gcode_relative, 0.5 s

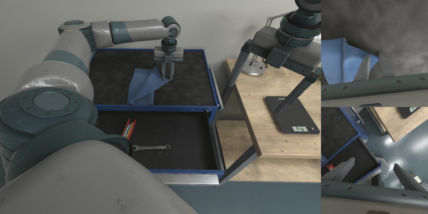R 514 96 359, 0 0 -100, 0 -100 0, 128. L 581 496 121, 0 0 -100, 68 -74 0, 28. Camera 108 57 700, 42 44 -79, 72 -69 0

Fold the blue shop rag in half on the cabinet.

T2 G91 G1 X-1.2 Y1.6 Z-0.2 A0.0 B0.0 C0.0 S10.6
